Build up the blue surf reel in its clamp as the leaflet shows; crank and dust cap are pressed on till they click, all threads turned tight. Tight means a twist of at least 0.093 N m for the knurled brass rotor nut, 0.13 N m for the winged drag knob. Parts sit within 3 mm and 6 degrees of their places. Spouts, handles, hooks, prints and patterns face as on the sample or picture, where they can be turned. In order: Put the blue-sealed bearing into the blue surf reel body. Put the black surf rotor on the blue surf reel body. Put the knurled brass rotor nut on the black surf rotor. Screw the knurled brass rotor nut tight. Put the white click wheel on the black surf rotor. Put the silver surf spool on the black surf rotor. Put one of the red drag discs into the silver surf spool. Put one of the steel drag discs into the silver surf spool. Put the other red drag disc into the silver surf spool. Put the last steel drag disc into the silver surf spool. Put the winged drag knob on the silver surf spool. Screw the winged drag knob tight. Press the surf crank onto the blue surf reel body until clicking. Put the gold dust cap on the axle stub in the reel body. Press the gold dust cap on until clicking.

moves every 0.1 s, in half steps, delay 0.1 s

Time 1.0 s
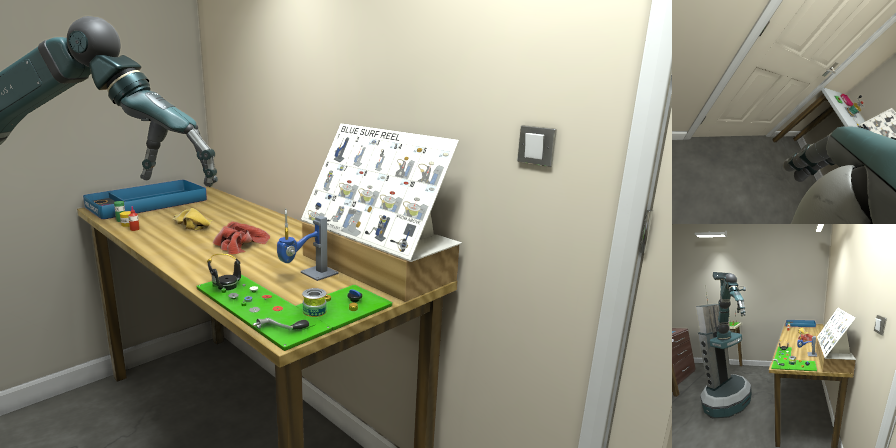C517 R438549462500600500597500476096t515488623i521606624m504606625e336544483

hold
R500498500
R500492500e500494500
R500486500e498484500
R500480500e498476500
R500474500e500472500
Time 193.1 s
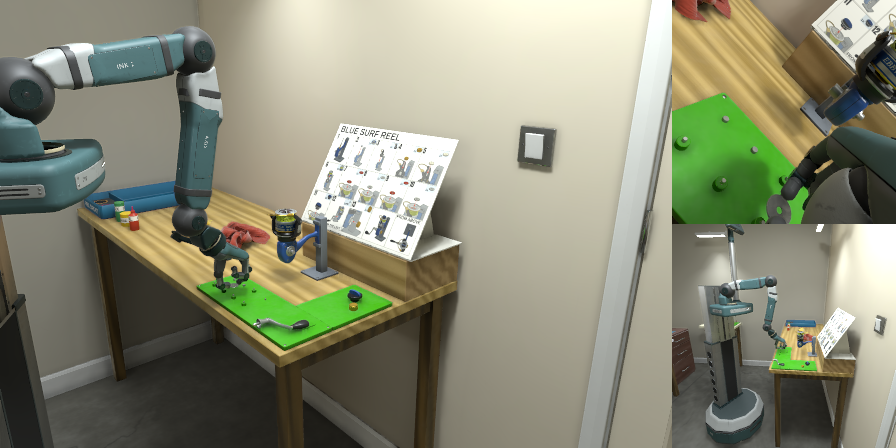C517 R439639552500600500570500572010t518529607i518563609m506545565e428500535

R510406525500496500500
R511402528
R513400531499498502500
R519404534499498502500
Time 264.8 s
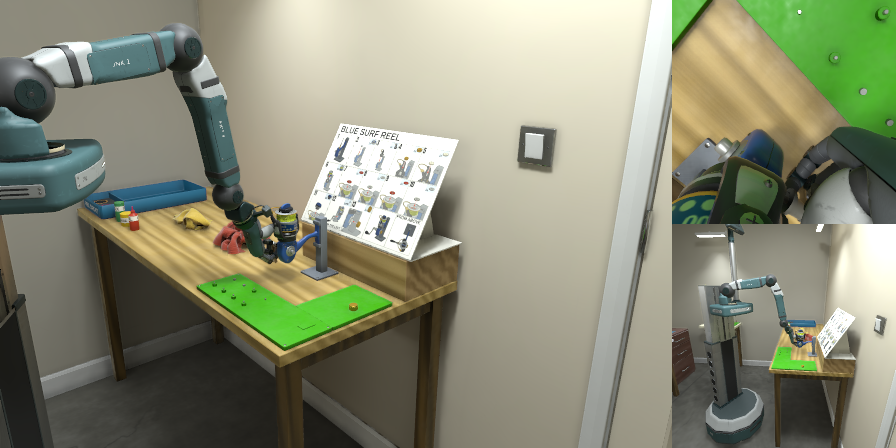C517 R465627591567530568470595487007t518531606i518562608m506545563e420498542

hold
Ri500497498
hold
hold
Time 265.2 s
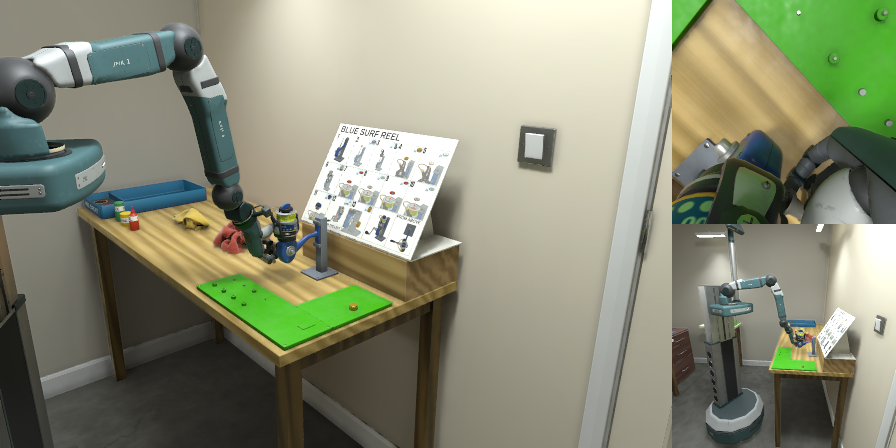C517 R465627591567530568470595487007t518531606i519562608m506545563e420498542

hold
R496496498
R497496496
Ri501496497
R497498496t500501499
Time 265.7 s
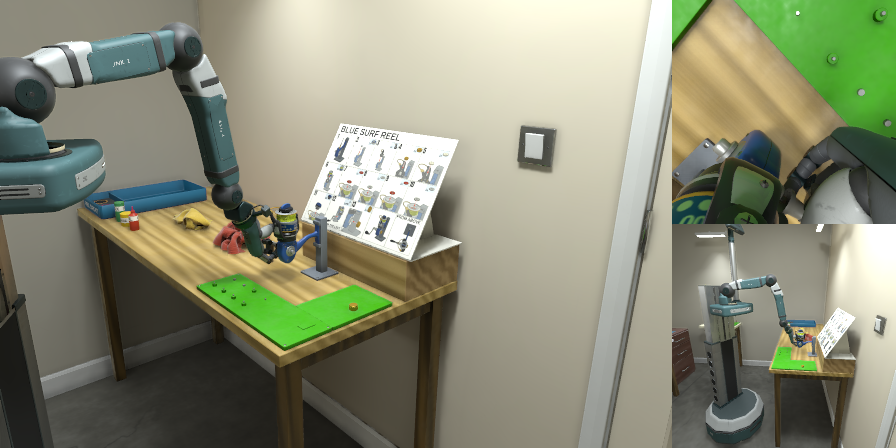C517 R465626591567530568470595487007t518531606i518562608m506545563e420498542

hold
hold
Rt499500499
hold
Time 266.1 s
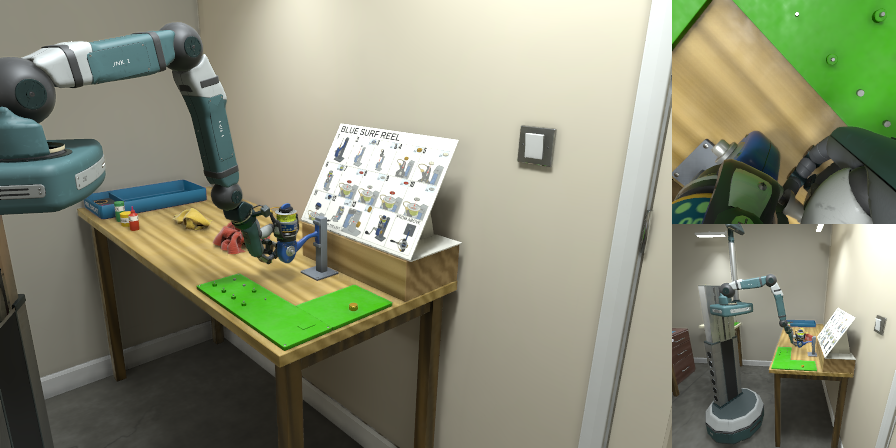C517 R464626591567530568470595487007t518532606i519562608m506545563e420498542

hold
R501498498i500495498
R502498501
R502498501
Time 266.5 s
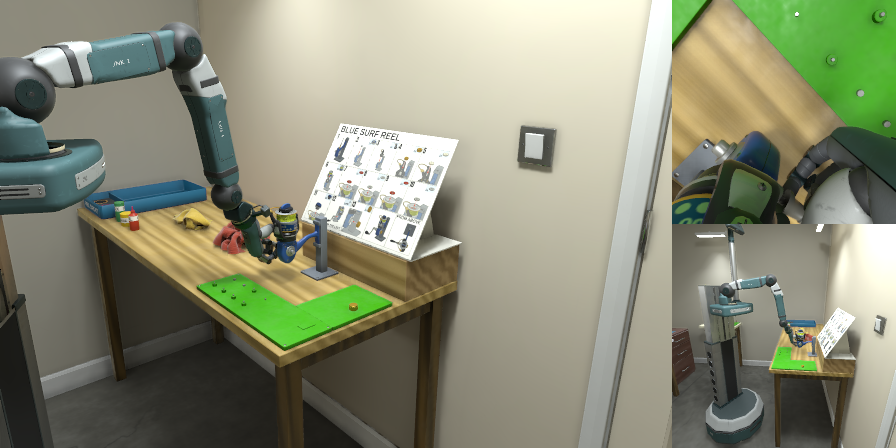C517 R464626591567530568470595487007t517531605i519562608m506545563e420498542

R502498501t501501500
hold
Rt501500501
Ri501496498
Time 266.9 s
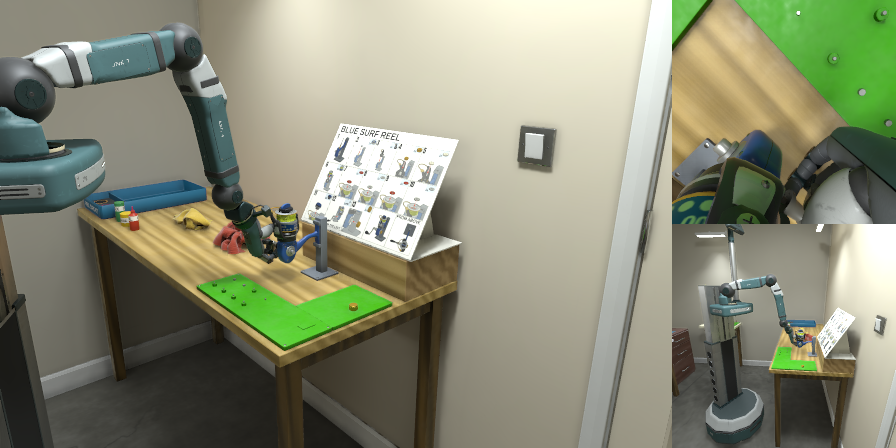C517 R465626591567530568470595487006t518532605i518562608m506545563e420498542

hold
hold
hold
R500500500t500501500i501497499m500499511
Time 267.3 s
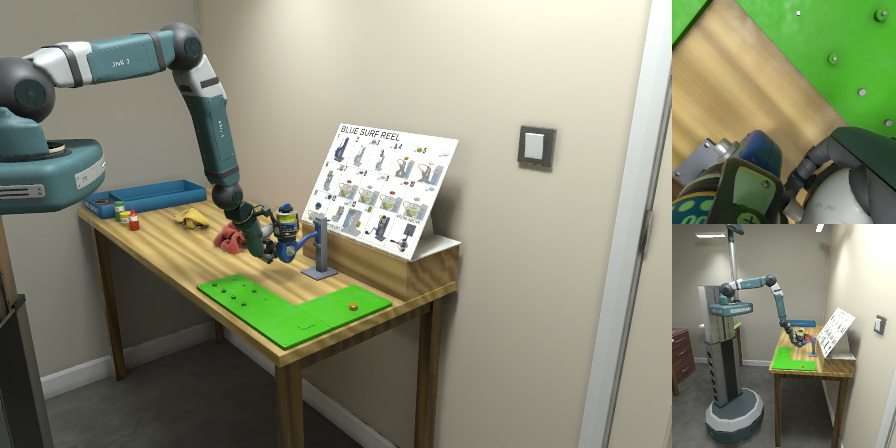C517 R465626591567530568470595487007t518532606i518562608m506545563e420498542

Rt500503499m500499510
R500502500t500505498i500495498m500500505
Rt500506498i500494497m500500497
Rm500500497
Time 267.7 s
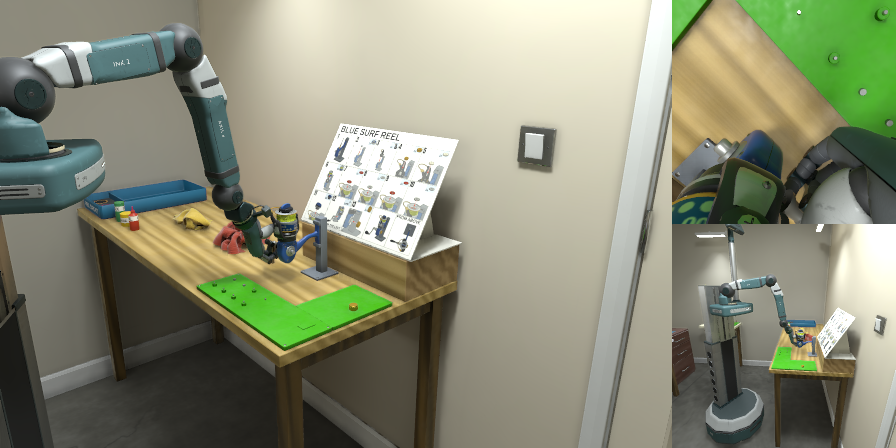C517 R465627591567530568471595487005t518532606i518562608m506544571e420498542

R498500499m500500497
Rm500500497
hold
Rm500500497
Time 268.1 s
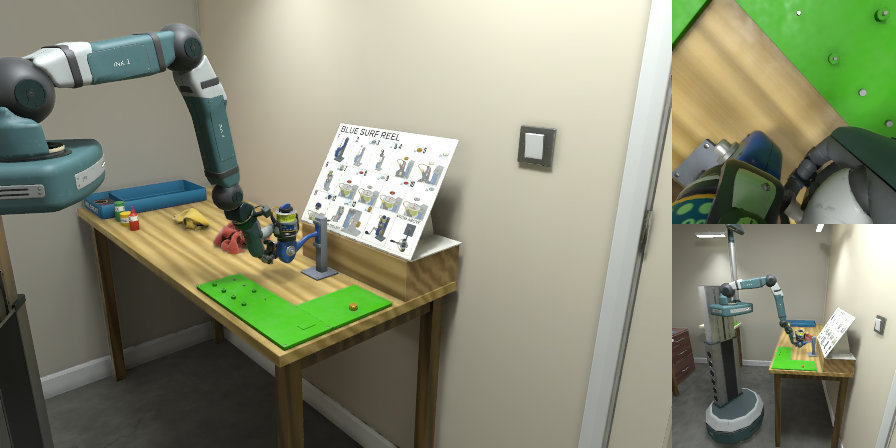C517 R465627591567530568470595487005t517533606i518561607m506544567e420498542

R501500498
R502500496
R503500495t501505498m500501498
hold
hold
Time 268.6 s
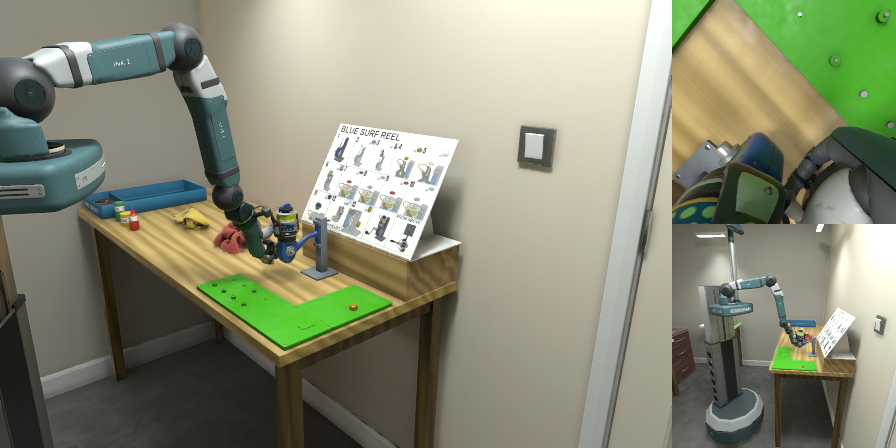C517 R465627590567530568471595487005t517533606i518561607m506544564e420498541

R499500497
hold
hold
R499500497500502500500
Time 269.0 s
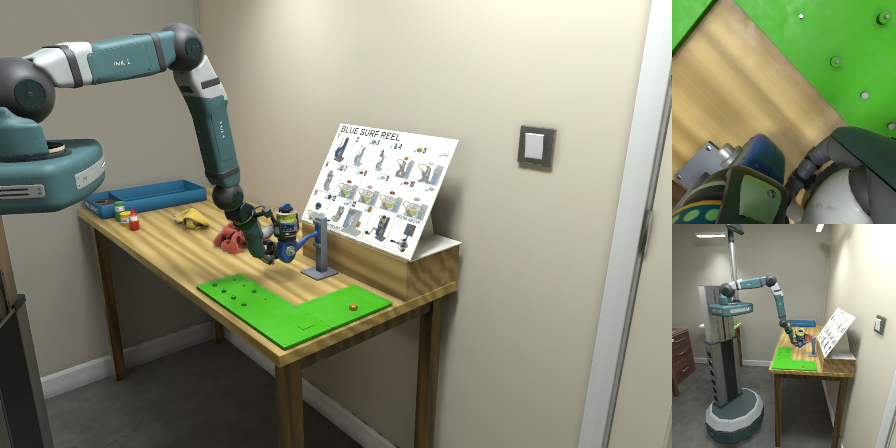C517 R465627590567530568471595487006t517532606i518561607m506545563e421498541

R500500496
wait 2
R499498497
hold
Rt501504498i501496498
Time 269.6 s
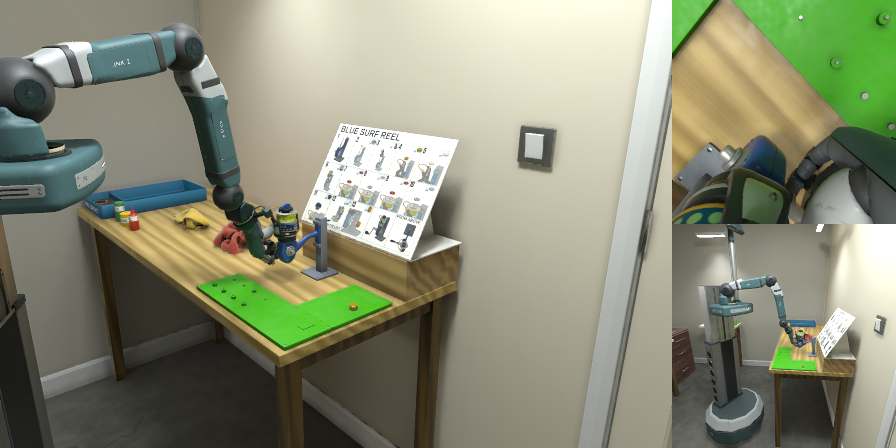C517 R466627590568530567470595487006t517532606i518562608m506545563e421498541

R498500499t500501499i500499499
R498500499500500500500t500499500i500501500
R497500501
R496500503t500499500
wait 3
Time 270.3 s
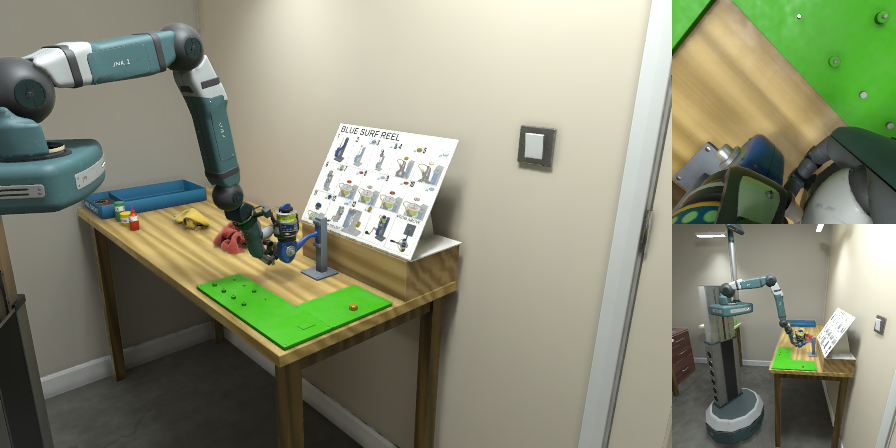C517 R465627590567531567470595487008t517531607i518563608m506545563e421498541

R497498501
R496500503500498500500
R496500503t500500499
R496500503
hold
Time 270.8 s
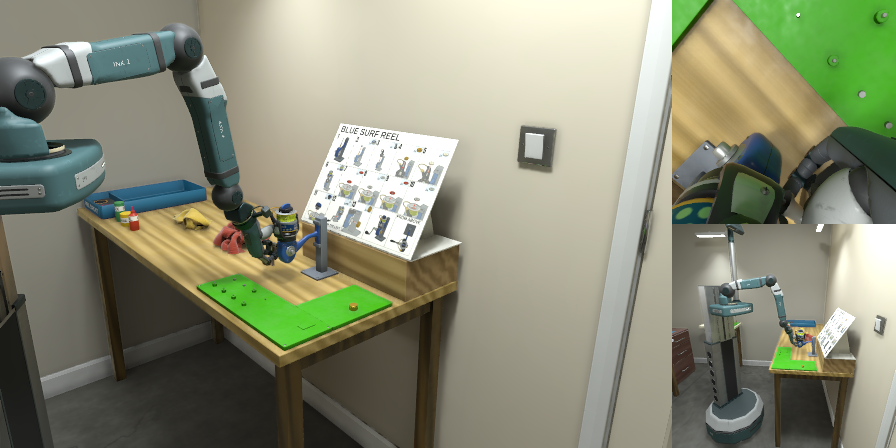C517 R465627590567531568470595486008t517531606i518563608m506545563e420498542

Ri500499499
R500498500
hold
hold
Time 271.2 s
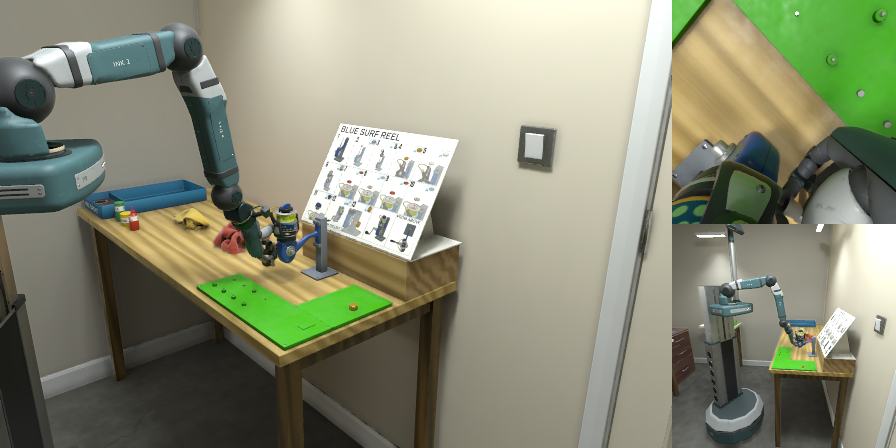C517 R464627591567531568470595487008t517531606i518563607m506545563e420498542

hold
hold
Rt501504500i500501500m500499512
R500498500
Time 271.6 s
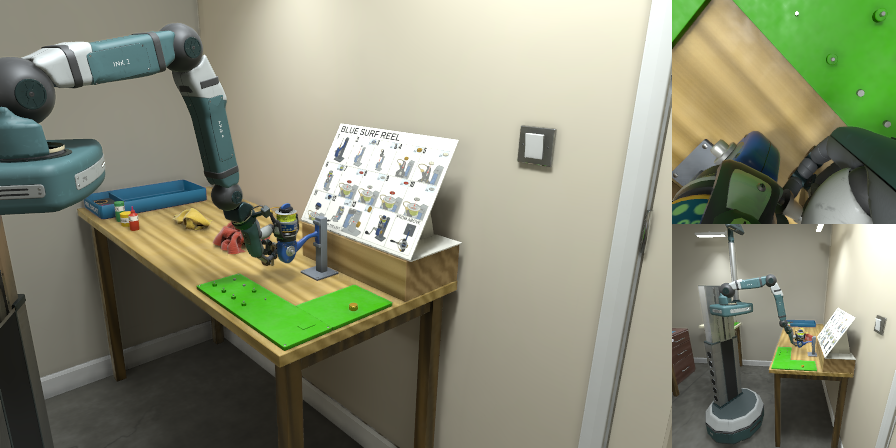C517 R464627591567531568470595487008t517531606i518563607m506545563e420498542

hold
Rt500501499i500496499m500500502
R501500498t500503498i501493497m500500497
R502500496t501506497i502491496
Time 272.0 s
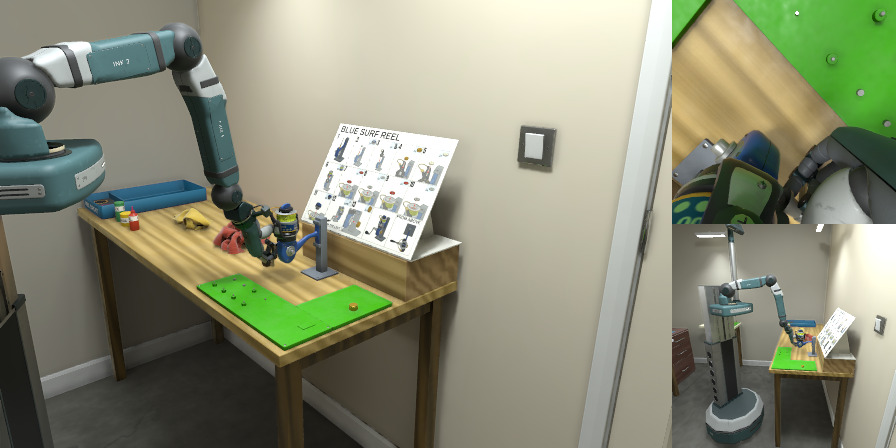C517 R464627591567531568470595487006t517533606i518564607m507543574e420498542

R502500496m500500497
R502500496t501507497i501492497m500500497
R502500496m500500497
Rm500500497
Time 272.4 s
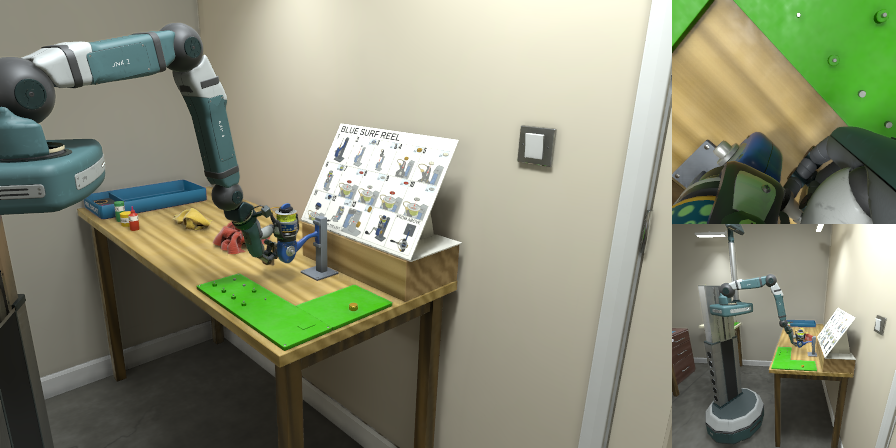C517 R465627590567531568470595487004t518533606i518562607m507543570e420498542

Rm500500497
hold
Rt501510495i502491495m500500497
Rt501517491i503485491m500501498
Rt502521488i504481488m500501498
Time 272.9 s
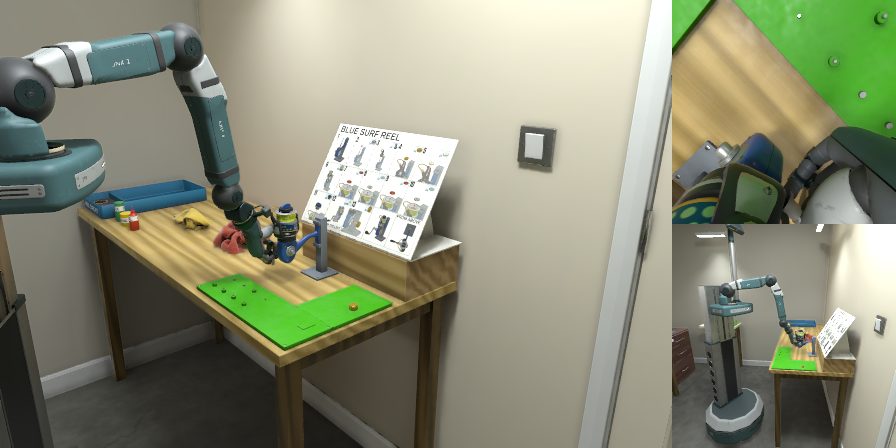C517 R465627590567531568470595486004t518533606i518561607m507544565e420498541

R502500496500502500500m500501498
R504500493t502521488i502481488
R505500491
R505500491
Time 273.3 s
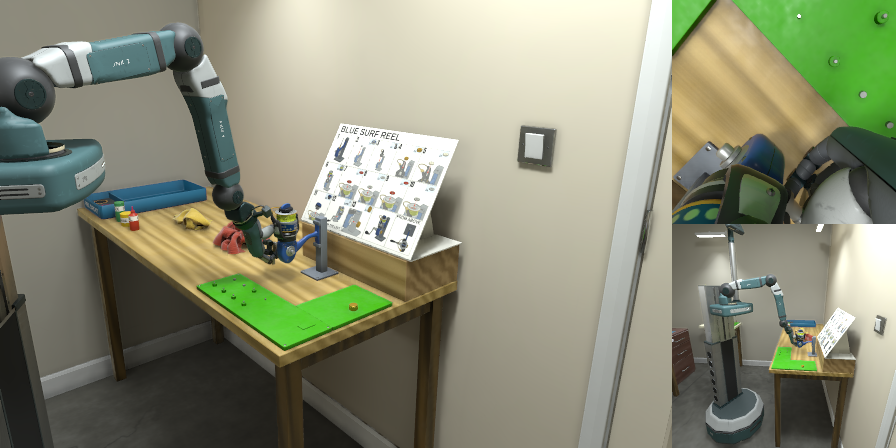C517 R465627590567531567470595487003t518534605i518561607m507545563e421498541

R505500491
hold
hold
R503500490500502500500
R505500487
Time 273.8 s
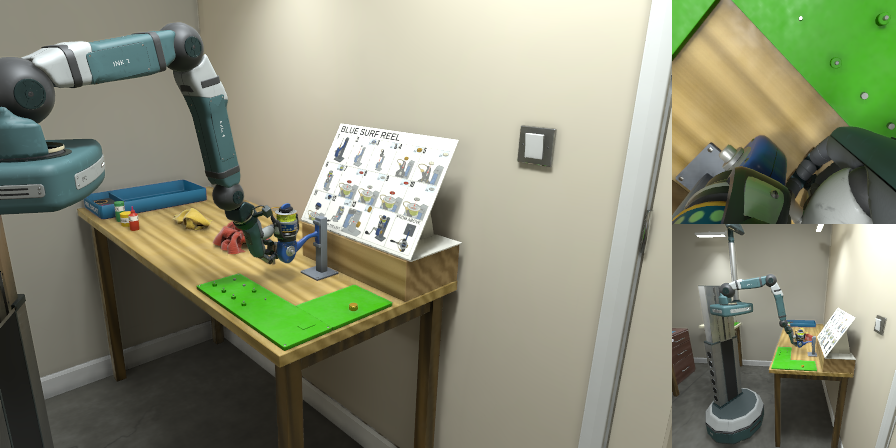C517 R466626590568531567470595487003t517534606i518561607m507545563e421498541

R505500487
R505500485
hold
R505500487500500500500
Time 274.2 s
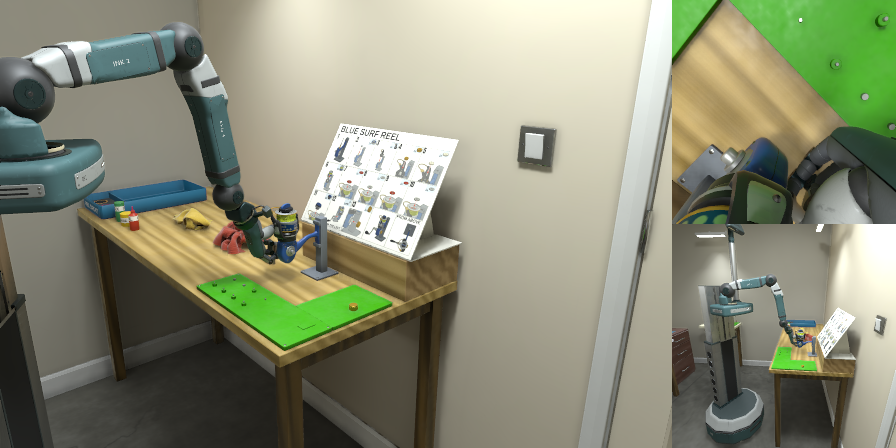C517 R466626589568531566470595487003t515535606i518561608m507545563e421498541

hold
R504500488500500500500
hold
R502502492
R500502496500498500500
R499502497
R498502499
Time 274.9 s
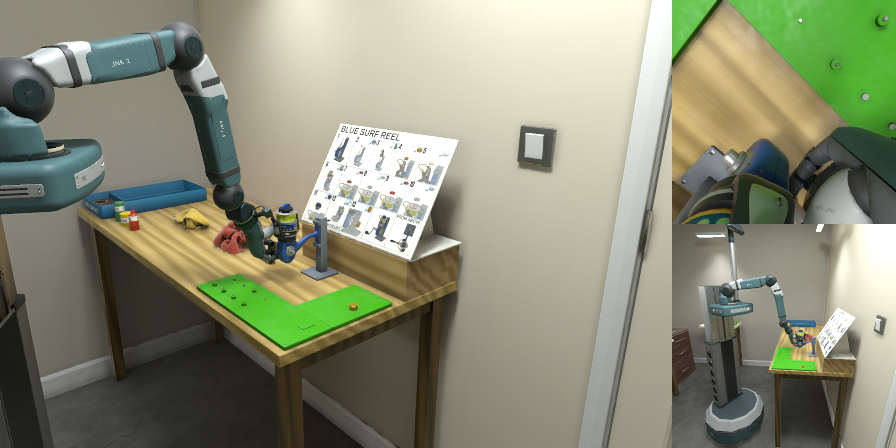C517 R466626589569531566470595488003t514535606i518561607m507545563e421498541

hold
hold
R499502497t505519489i504481489
R498502499500498500500t505515492i503485492m500501499
R497502501t504511494i502488494
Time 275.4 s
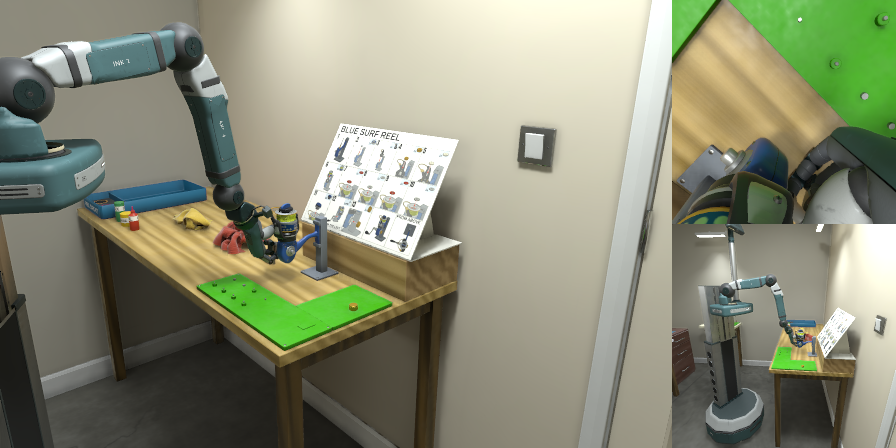C517 R466626589568531566470594488003t515535606i518561607m507545563e421498541

R497502501t503508496i501492496
R496502503501498498500t502506497i501494497
R496500503t502505498i501495498
R496500503500498500500t502504498i501496498
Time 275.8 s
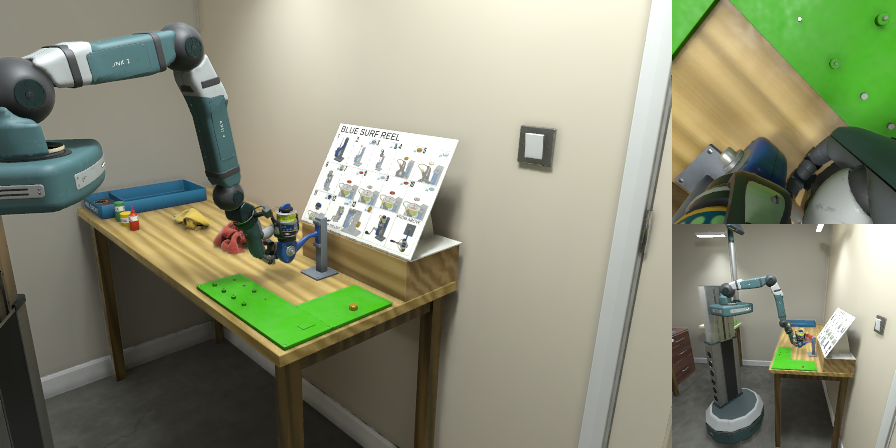C517 R466627589568530567470595487005t516533606i518561607m507546562e421498541

R496500504t501504498i500497499
Rm500499501
Rt500503499i500498499m500499502
Rm500499503
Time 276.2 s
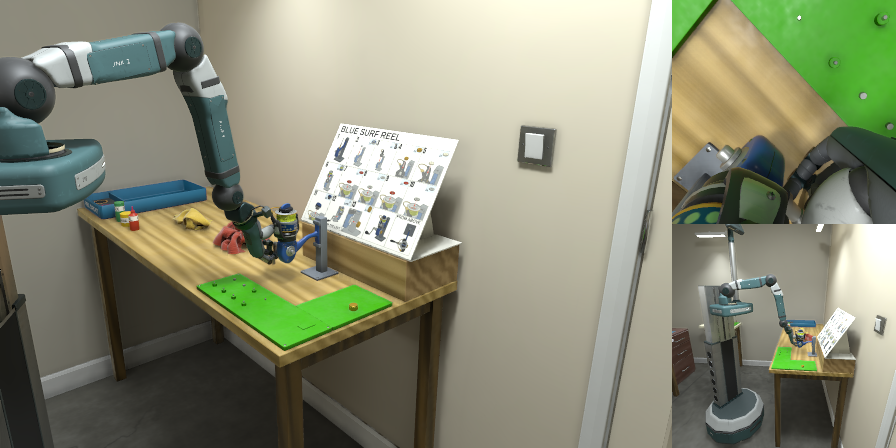C517 R465627590567531567470595487006t517533606i518561608m507545562e421498541

hold
R500500500t499502499
Rt500501500i500499500m500500499
Rt500499500i500501500
Rt500497500i500504500
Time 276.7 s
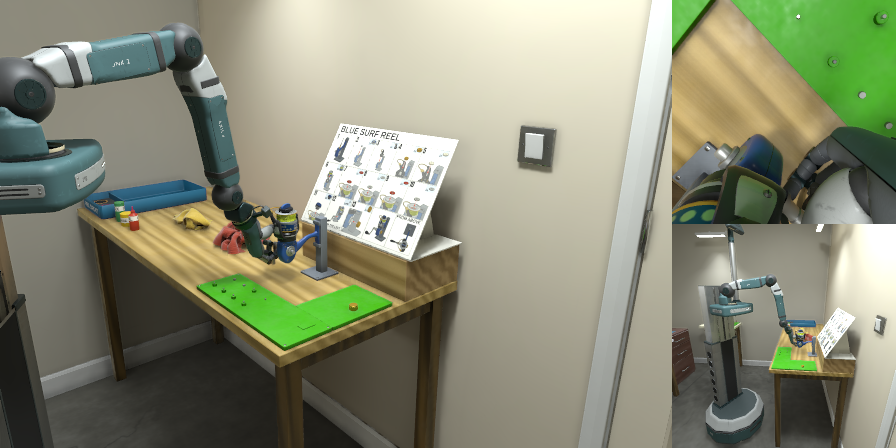C517 R465627590567531567470595487006t517532607i518561608m507545565e420498541

hold
Rt500498500
Rm500500503
R499500502m500500506
R495500504500498500500m500499507
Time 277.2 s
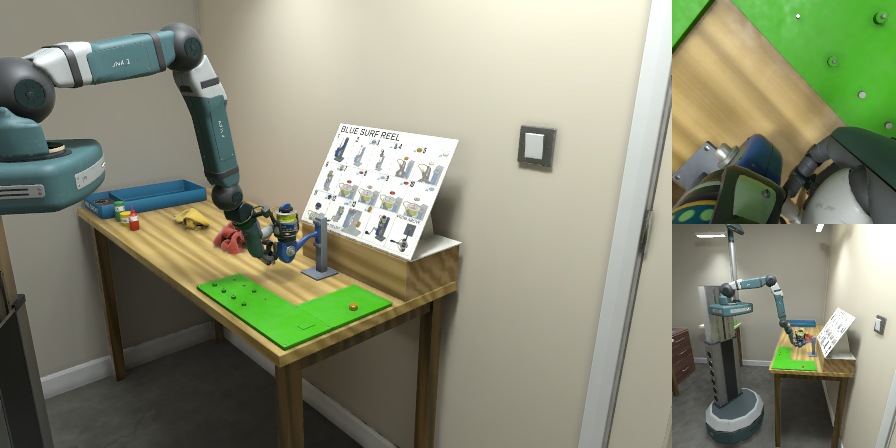C517 R465627590567530567470595487011t518529607i518565607m507544564e420498541

R494500508m500500506
R494500508500498500500m500500504
Rm500500503
hold
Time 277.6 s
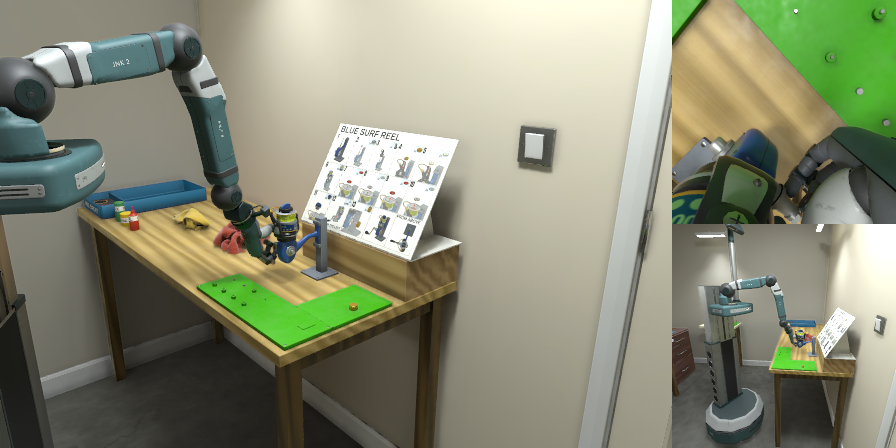C517 R464627592566530568470595487011t518529607i518565607m507544572e420498542

hold
Rt499497499i499503500
hold
hold
Rt500499500
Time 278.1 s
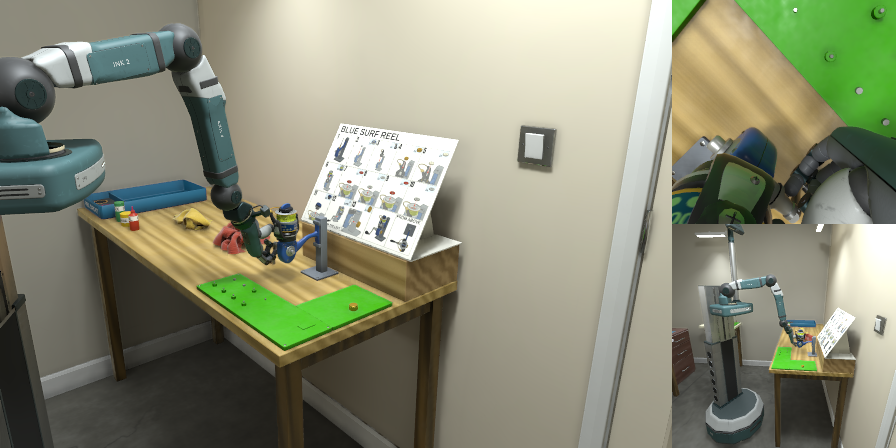C517 R464627592566530568470595486014t517527606i517567608m507544574e420498542

R496498495
R488494487
R480490478
R474488471
R468484461500498500500
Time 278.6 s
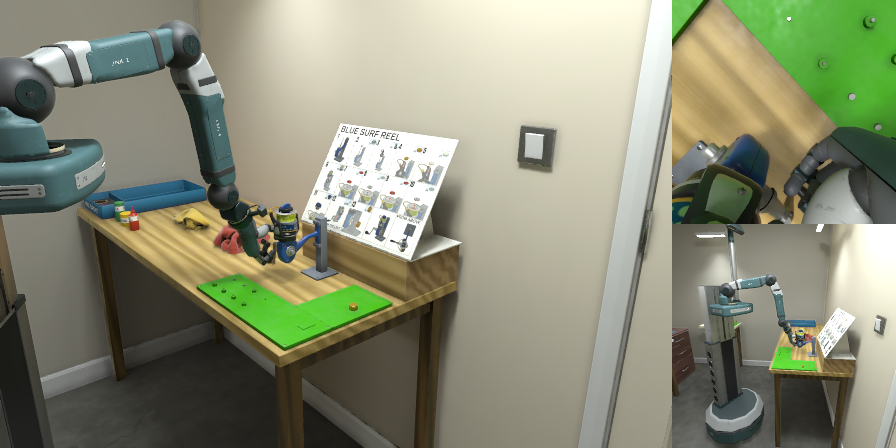C517 R462626590566531568470595486015t517526606i517568608m507544574e419496542

R457480449
R458478450
R470484462
R484492478
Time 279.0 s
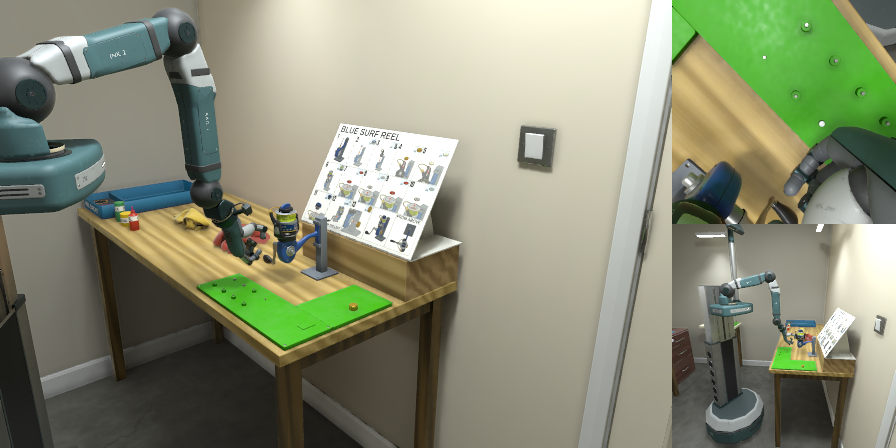C517 R453622580566531569471595486015t517526606i517568608m507544574e418490541

hold
R499500497
hold
hold
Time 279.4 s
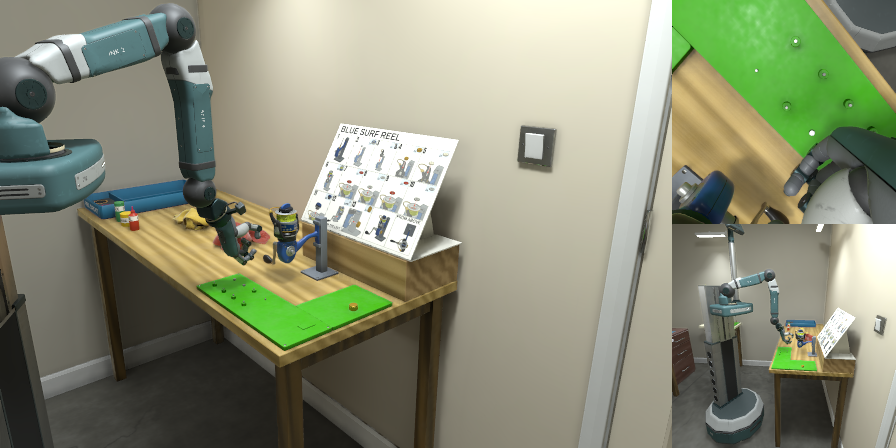C517 R451621577566531569471595486015t517526606i517568608m507544574e417489540

R494496490502502501500
R490494479504506502500t500498500i500502500
R499498470509520509500
R516504468513536518500
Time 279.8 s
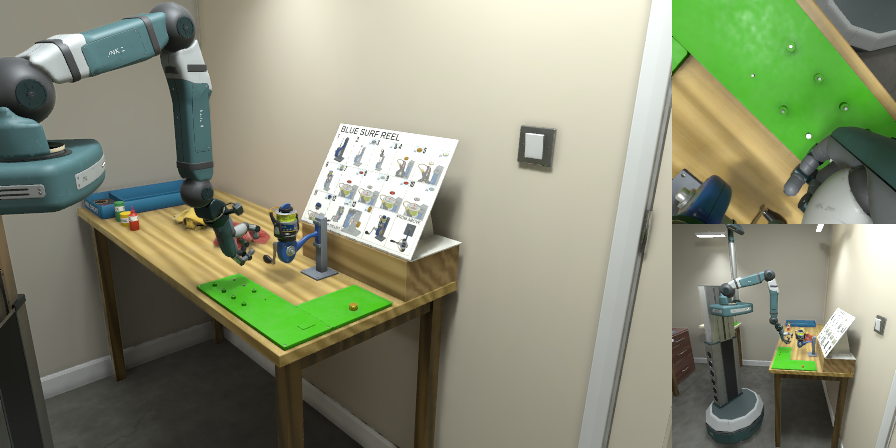C517 R450620575567530568470595488016t517525606i517568608m507544574e417488540

R528508472518546522500
R533510474518548522500
R535512475518548522500
R537512476519548521500
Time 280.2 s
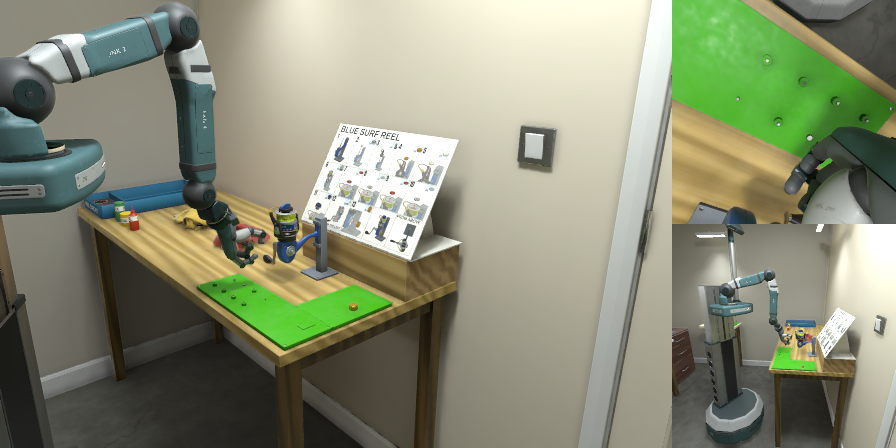C517 R455622568580534549456589510018t517524606i517570608m507544574e421489538

R538510479519548521500
R536510478519548521500
R537512476519548521500
R537512476520548519500
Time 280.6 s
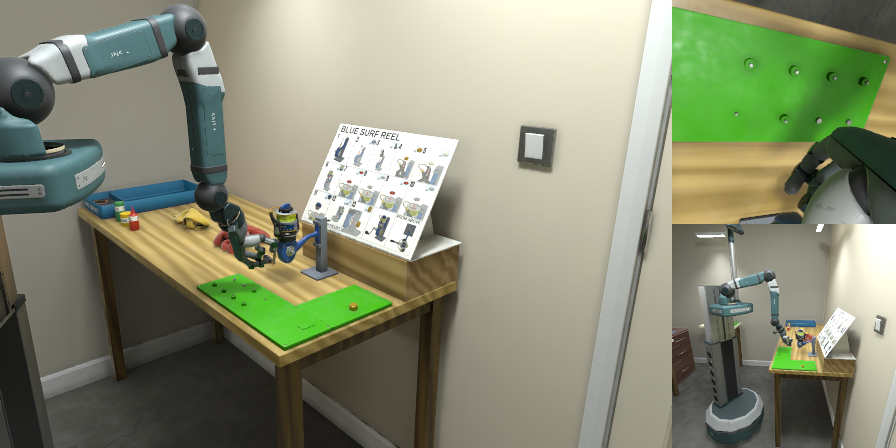C517 R463624562587542524451578538018t517524606i517570608m507544574e425490535

R536510478520548519500
R538510479521548520500
R539510480522548518500
R538510479522548518500
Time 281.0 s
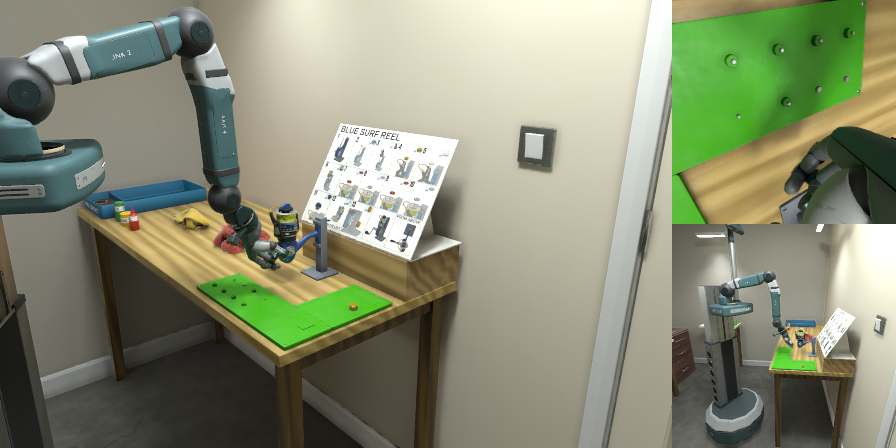C517 R471627557585553501460564565018t517524606i517570608m507544574e429492531

R538510479522548518500
R538510479520548517500
R538510479520548517500
R539510480523548516500
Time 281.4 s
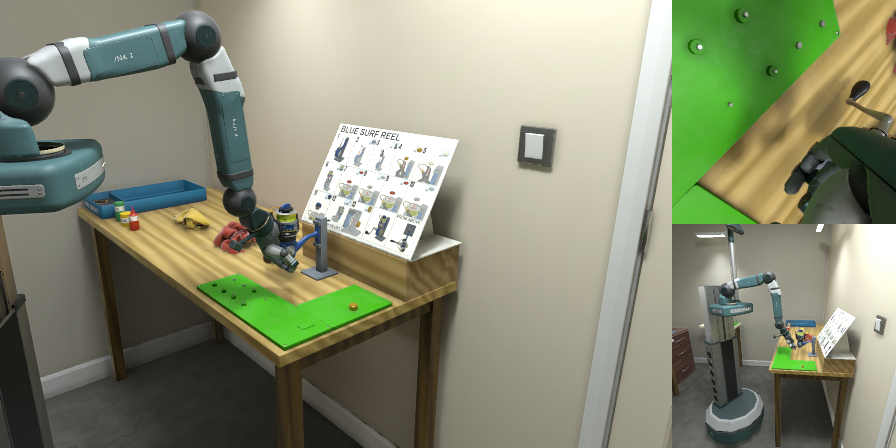C517 R479630552574565481479548585018t517524606i517570608m507544574e434494527

R539510480523548516500
R539510480523548516500
R539510480523548516500
R539510480524548514500
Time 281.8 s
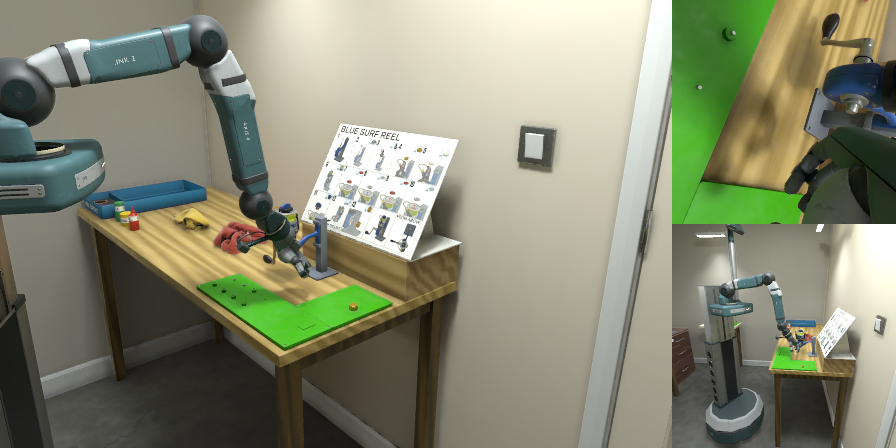C517 R486633547556577470507531595018t517524606i517570608m507544574e438496522

R539510480525548513500
R539512481525546513500
R539512480525546513500
R541510481525548513500
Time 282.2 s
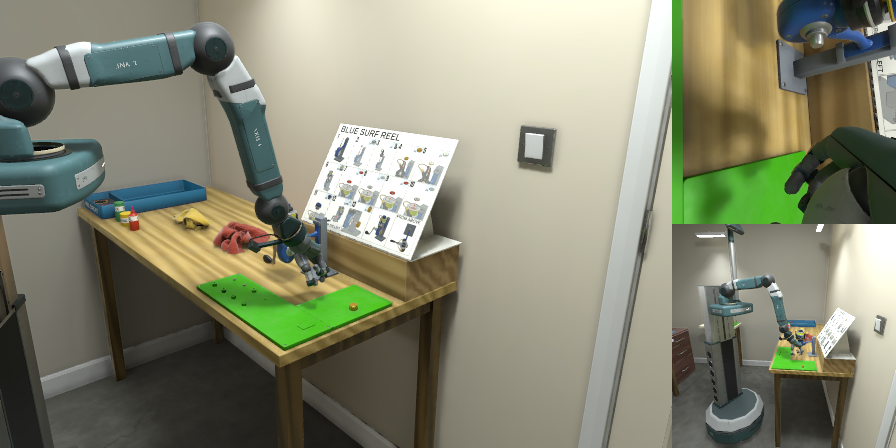C517 R494636543536588468538517591018t517524606i517570608m507544574e442500517

R541510481525548513500
R541510481525548513500
R539510480526548511500
R539512480526546511500
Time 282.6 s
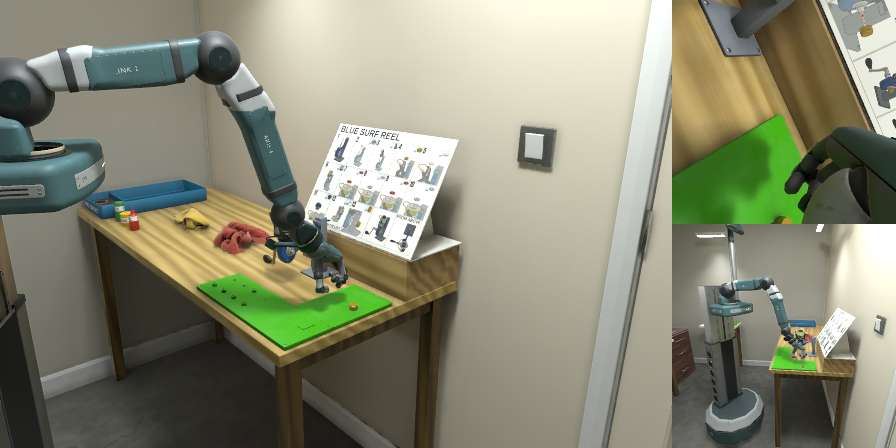C517 R502638539517596476567507574018t517524606i517570608m507544574e445504512

R539512480526546511500
R539512480527546509500
R533508483523540507500
R524506488517530506500
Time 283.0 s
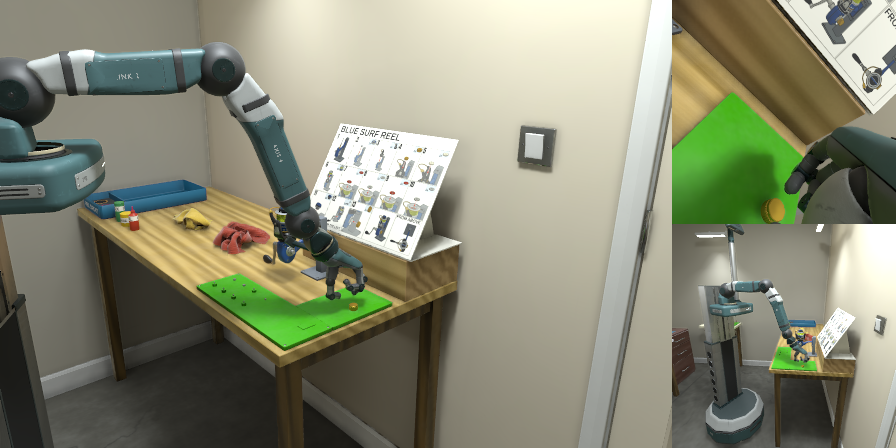C517 R510641536503600492588501548018t517524606i517570608m507544574e448509508

R514502494510516503500
hold
hold
hold
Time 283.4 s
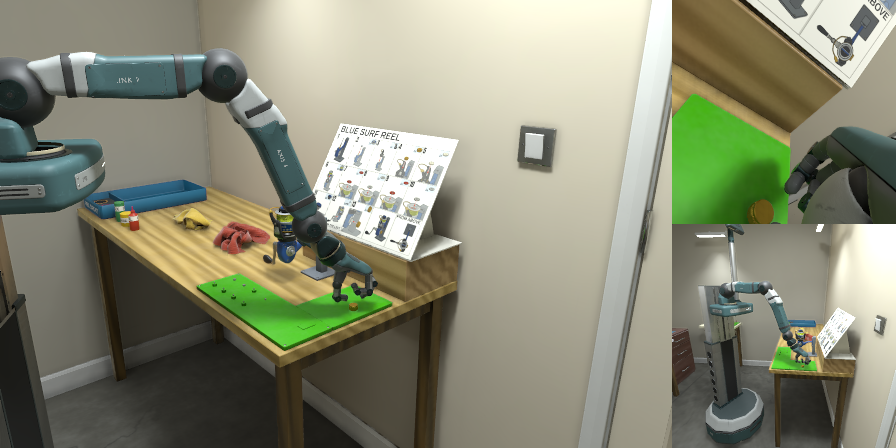C517 R513642534500600500594500535018t517524606i517570608m507544574e449511506

hold
R501510503498498499500
R502520505
R501526507500498500500
R501526507
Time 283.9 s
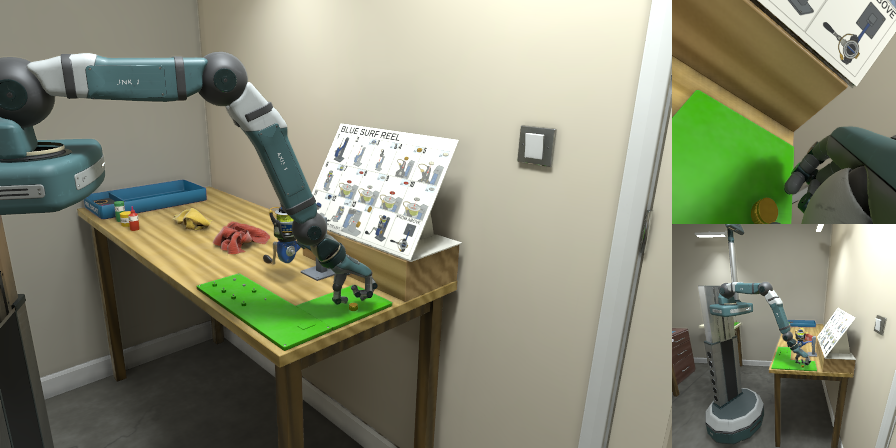C517 R513644535500600500593500536018t517524606i517570608m507544574e449514506

R498524504
R500518500
R500512500
hold
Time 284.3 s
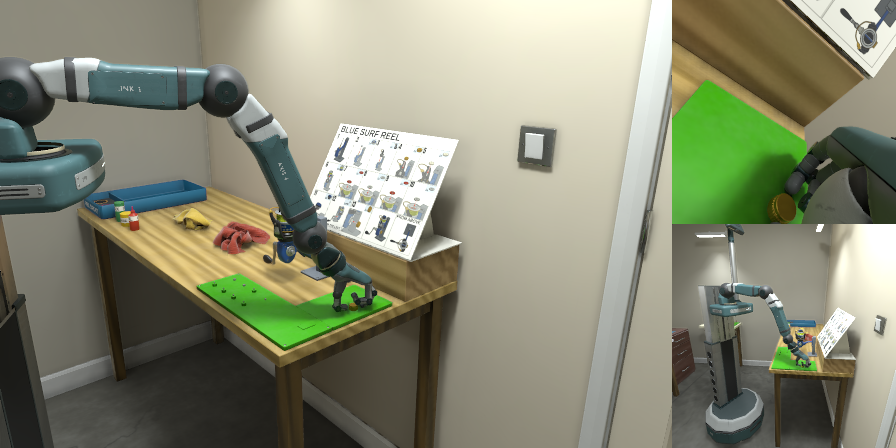C517 R513649536500600500593500536018t517524606i517570607m507544574e449519507

hold
Rt500504500i500496501
hold
Ri500496501
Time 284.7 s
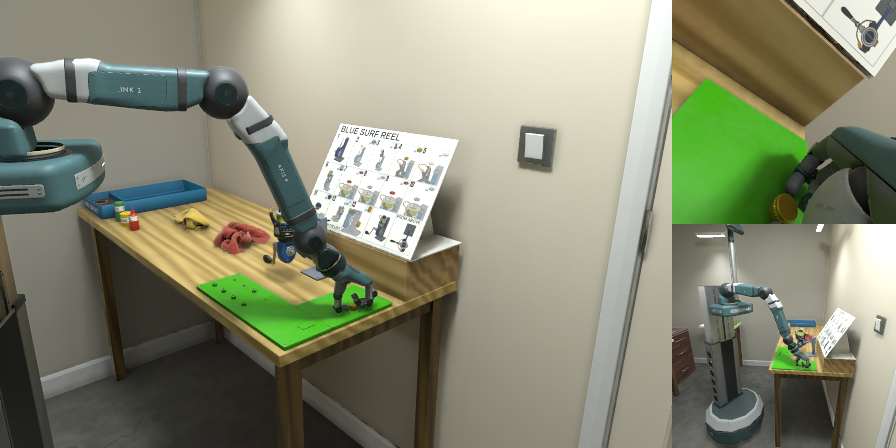C517 R514649536500600500593500536015t517525606i517568607m507544574e449519507

Rt501503501i501496501
Ri500496500
Rt500502500i500496500
Rt500501500i499500500
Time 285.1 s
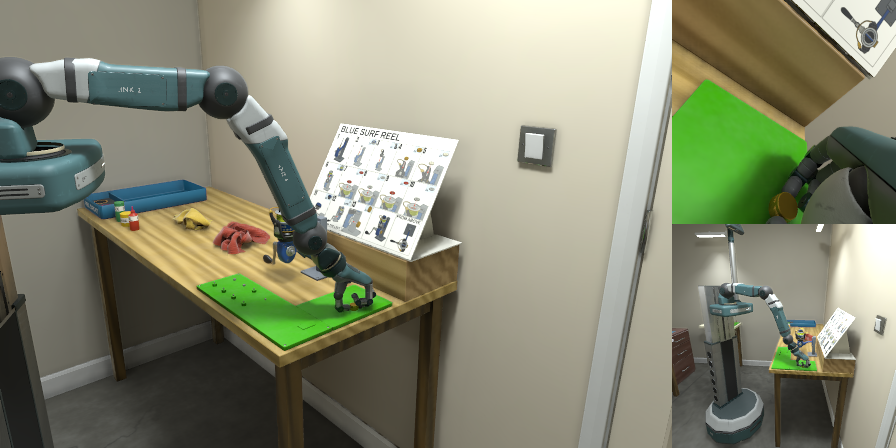C517 R514649536500600500593500536009t517529607i518563607m507544574e449519507

Rt500500499i500499499
Rt500502499i500497499m500500497
Rt501504498i501495498
Rm500500497
Rt500504499i501494499m500500497
